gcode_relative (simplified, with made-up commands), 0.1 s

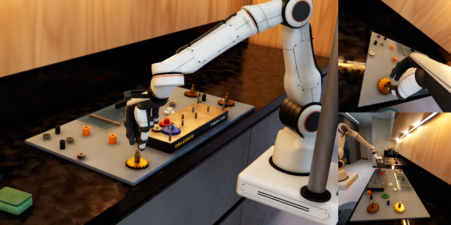R 461 340 99, 0 -1 -100, 87 -49 1, 24, tips 22 44 177, 34 88 178, 8 89 177, -14 57 94, -31 55 84. Base. Camera -362 1471 736, 50 -79 -36, -83 -55 5

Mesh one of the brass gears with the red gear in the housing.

G91 G1 X0.4 Y-0.3 Z-3.6 A0.0 B0.0 C0.0 S23.2
